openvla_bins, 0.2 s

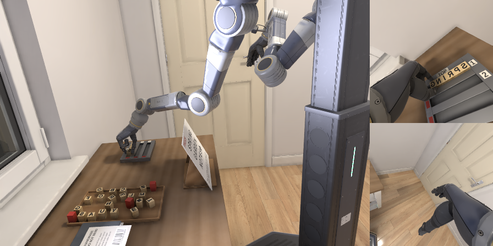R 348 -280 1287, 11 93 34, -46 -26 85, 96, tips 15 -12 123, 21 106 124, 4 106 125, -13 107 122, -28 104 102. L -258 128 1229, 10 93 34, 99 -9 -5, 7, tips 15 -31 124, 15 -62 125, 7 -45 63, -10 -43 56, -22 -41 51. Base. Camera 550, -10 -93 -34

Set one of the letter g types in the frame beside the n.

128 128 128 128 128 128 255 128 128 128 128 128 128 128 128 128 128 128 128 128 128 128 128 128 128 128 128 128 23 128 133 129 128 122 129 128 128 128 128 128 128 128 128 128 128 128 128
